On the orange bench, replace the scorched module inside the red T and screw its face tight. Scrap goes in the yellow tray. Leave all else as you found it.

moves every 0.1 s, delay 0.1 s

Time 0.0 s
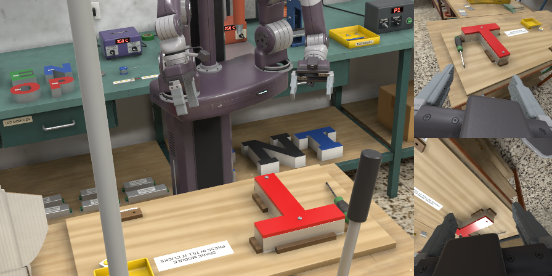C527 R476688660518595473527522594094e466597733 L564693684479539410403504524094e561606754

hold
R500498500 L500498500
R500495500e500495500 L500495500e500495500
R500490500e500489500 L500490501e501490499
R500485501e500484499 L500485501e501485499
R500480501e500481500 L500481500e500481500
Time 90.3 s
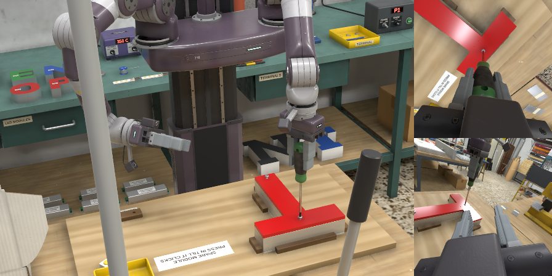C527 R476685601591507460468450419038e416614615 L544692581500600497579498438031e545591638

L500501503500487500500
Le499507501
hold
L501501502
hold
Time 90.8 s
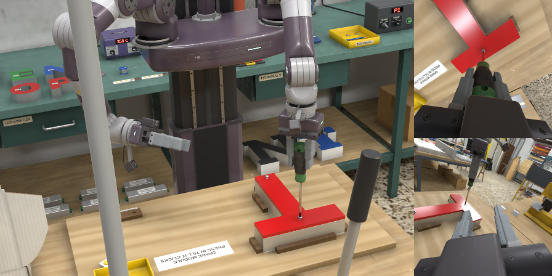C527 R476685601591507460468450419038e416614615 L544692582500600497589498455031e544591638

L501496502
L501489502
L501480502
L500476502500501500500
L496482504499506502500
L492491507497512504500
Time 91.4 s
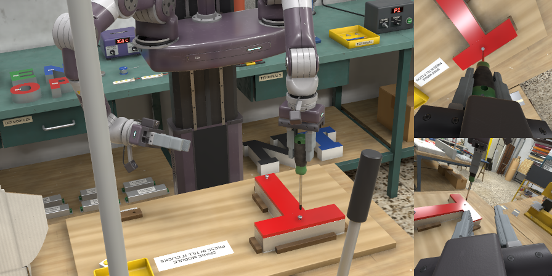C527 R476685601591507460468450419038e416614615 L544684582500600497588499453031e544585641

L485494511495522508500
L479492515494531512500
L475492519494538515500
R502499502 L472493522495542516500
R508500502 L472496522493542516500
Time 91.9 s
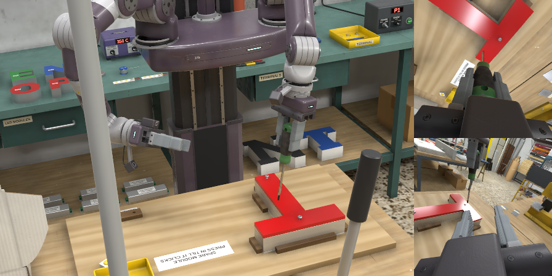C527 R476685601591507460468450419038e416614615 L535681588482598493559505420031e546579645

R516502503 L473498521488541516500
R528504504 L475501518480537515500
R539505505 L477502515474533514500
R544505505 L481503513471529513500
R543506504 L484502510471525511500
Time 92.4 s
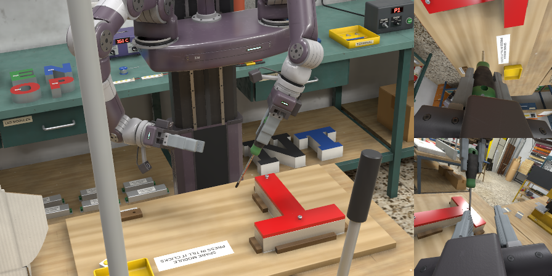C527 R487687602591507460468450419038e427617610 L521681597452587490492484402031e547579650

R535508500 L489502508478518508500
R526509496 L492501506486512505500
R518508492 L495500504493506502500
R514507491 Le500507505
R509505494
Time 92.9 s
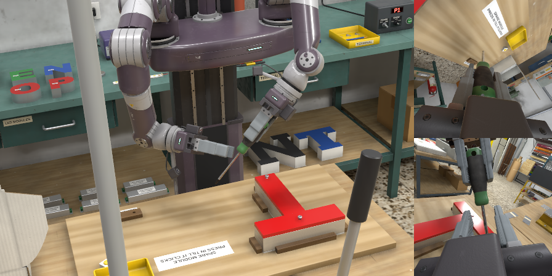C527 R505692600591506460468450419038e450623606 L515682601437575479468451419031e549584655

R506503497500500500462 L500499501500501501500
R503501499
hold
hold
hold
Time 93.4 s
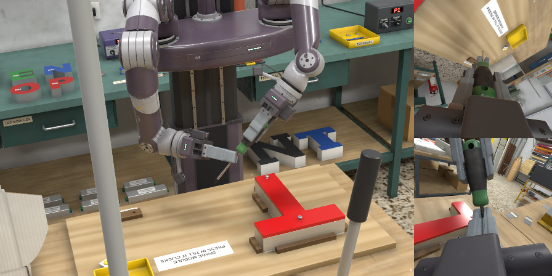C527 R507693598591506460468450419005e452623606 L515682601436574479468450419031e549584655

hold
L501499502500500500527
hold
hold
hold
R498502501 L503496502
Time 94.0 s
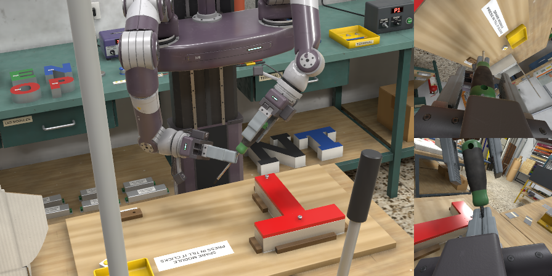C527 R507693598591507460468450419005e452623606 L515682601436574479468450419058e549584655

R494507500500500501500 L507491504
R488514499503502503500 L516486507500500497500
R481522501508504506500 L527483510500501493503
R478528505514507510500 L538490513500502486506e508482514
R478529510520511514500e492498500 L548503515500504478500e505486512
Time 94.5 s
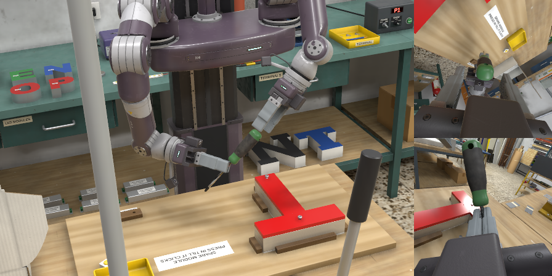C527 R501701598589515457468455417005e447626606 L524677603442579480464453420064e552579659

R479528513524514517500 L554514515499507472503
R480528515526515518500 L557521512498509469500
R480528516527516518500 L557525509495510469503
R479527516527517517500 L556528506493512469500
R479526516525518517500 L553530502490515469504
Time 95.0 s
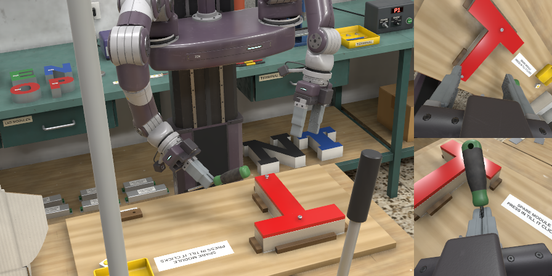C527 R489717604565560454454483413005e447620606 L553686609484596479434474429070e554574662

R479527516523518516500 L546532497487518472500
R483528515519515513500 L539533493485519475500
R488530511514511509500 L532535492484520478500e515533475
R493529506508506506500 L523531494485518482500e515535480
R497524503 L511522494488513488500
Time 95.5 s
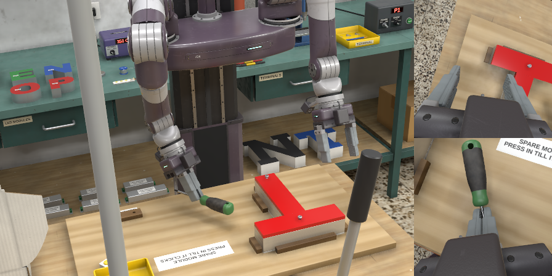C527 R481734611538586466434500425005e459621605 L575706605516586452407497463074e560589651

R499517502501501501500 L505512497493508493500
R500510502
R500504501
R500500501
L500500501
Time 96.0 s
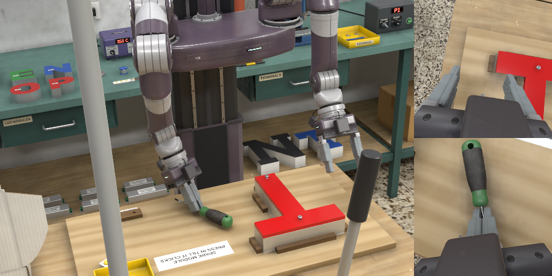C527 R480740611537587467433500426005e460626605 L576709604518582446405500470074e562594650

hold
hold
R500499501499500500533
hold
hold
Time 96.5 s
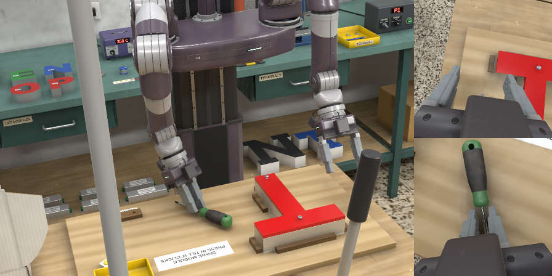C527 R481740611536587466433499426035e460626606 L576709604518582446405500469074e562594650

hold
R500496501
R499491502
R499482503
R500472504
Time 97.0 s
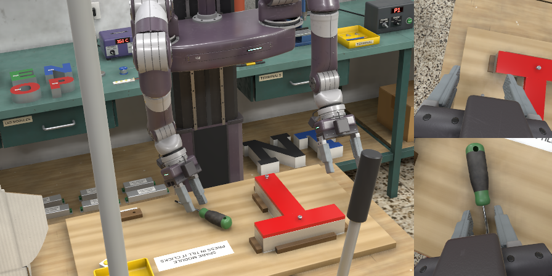C527 R480737612536587466433499426038e460625605 L576709604518582446405500469074e562594650

R507468507501499500495
R518469510501497501500
R530472513500496502497
R540477516500496502500
R546482518500496501497
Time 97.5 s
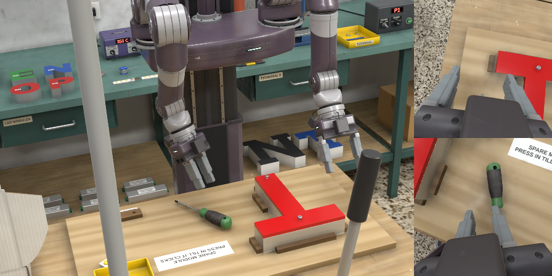C527 R492721617536588468436498423030e479607610 L576709604518582446405500469074e562594650

R548485518500496500500
R548489518500496500497
R548493518500496499500
R547496518500496498500
R545499516499496498500
